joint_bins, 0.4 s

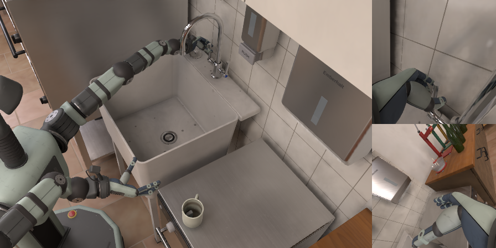R joints 146 23 74 132 50 34 104, 453 60 1078, 42 91 0, 83 -39 -40, 81, tips 13 -10 103, 18 89 104, 3 90 105, -11 90 102. L joints 123 52 -52 32 -22 -3 93, 500 840 973, 89 15 -44, 17 -99 1, 16, tips 12 -19 104, 13 -59 105, 5 -37 63, -9 -34 55. Torso joints 571. Camera 697 -438 1941, -15 63 -76, 97 25 1

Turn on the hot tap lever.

128 128 128 128 128 128 128 255 128 128 128 128 128 128 128 128 128 128 128 128 128 128 128 128 128 128 128 27 128 124 128 128 132 128 128 128 128 128 128 128 128
